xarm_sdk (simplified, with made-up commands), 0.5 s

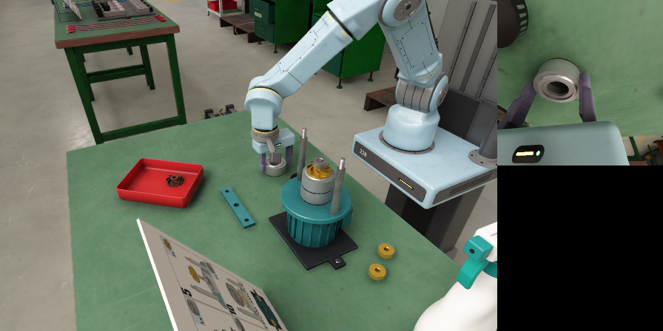R 567 -10 847, 0 0 -100, 100 0 0, 66. Camera 901 626 1364, -33 -74 -58, -90 43 -2
arm.set_servo_cartesian([566.6, -10.4, 847.0, -179.7, -0.1, 90.2])
arm.set_gripper_position(781)

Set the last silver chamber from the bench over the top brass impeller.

arm.set_servo_cartesian([566.4, -10.6, 846.9, -179.8, -0.2, 90.2])
arm.set_gripper_position(278)
